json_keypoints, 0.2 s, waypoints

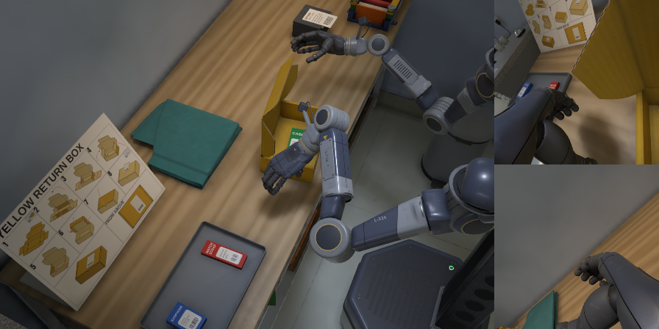R 646 -272 991, 57 80 -18, 81 -58 0, 75, tips 15 2 125, 21 92 126, 4 91 125, -12 92 122, -27 90 109. L 522 152 903, 0 0 -100, -68 -73 0, 77, tips 15 -1 125, 21 -92 126, 4 -92 126, -12 -93 122, -28 -94 107. Base. Camera 250 909 2008, 28 -54 -79, -90 -44 -1
{"right": {"points": [577.2, -367.5, 1012.6, 607.4, -244.0, 991.0, 684.4, -299.2, 990.8], "thumb": [15.3, 1.8, 124.6], "index": [21.2, 91.9, 125.6], "middle": [4.2, 91.3, 125.0], "ring": [-12.2, 92.1, 121.8], "little": [-27.2, 90.4, 108.7]}, "left": {"points": [522.3, 152.5, 1023.0, 489.5, 116.9, 903.0, 555.1, 187.8, 903.0], "thumb": [15.4, -0.6, 124.6], "index": [20.8, -92.0, 125.7], "middle": [3.8, -92.5, 125.6], "ring": [-12.1, -92.8, 121.6], "little": [-27.8, -94.2, 107.4]}, "base": [0.0, 0.0, 0.000]}

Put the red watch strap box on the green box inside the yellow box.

{"right": {"points": [577.1, -367.6, 1012.6, 607.3, -244.0, 991.0, 684.4, -299.3, 990.8], "thumb": [15.2, 1.7, 124.6], "index": [21.1, 91.4, 125.4], "middle": [4.0, 90.6, 124.9], "ring": [-12.2, 92.2, 121.8], "little": [-28.1, 93.9, 107.2]}, "left": {"points": [534.8, 185.6, 1021.4, 508.0, 145.4, 901.5, 561.6, 225.7, 901.4], "thumb": [15.5, -0.7, 124.6], "index": [20.8, -91.8, 125.7], "middle": [3.8, -92.7, 125.6], "ring": [-12.1, -93.0, 121.6], "little": [-27.9, -94.2, 107.4]}, "base": [0.2, 0.0, 0.000]}
